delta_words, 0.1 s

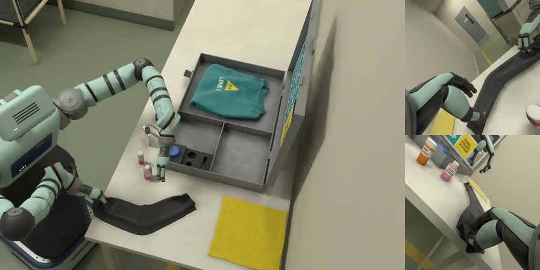R -300 1411 765, 22 97 -6, 94 -23 -25, 1, tips 14 36 101, 17 49 104, 3 50 104. L -74 1311 837, -1 98 -22, 4 22 98, 35, tips 12 -15 104, 18 -63 106, 3 -63 105. Base. Camera 1426, 5 79 62, 100 -6 0

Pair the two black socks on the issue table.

R right 0 tipleft 1 close 1t501510496i500491497m500496499 L right 0t500500500i500500500m500500500 B500500500
